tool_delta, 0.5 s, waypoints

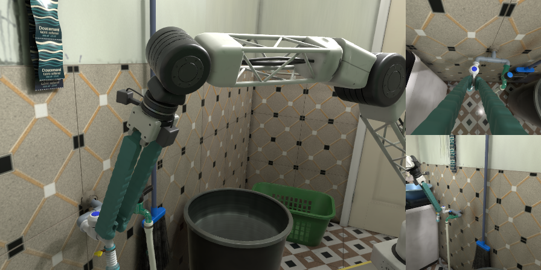R -192 384 600, -37 91 21, 50 0 86, 9. Camera 1240, 1 27 96, 100 -4 0

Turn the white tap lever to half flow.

R500509500508500482491
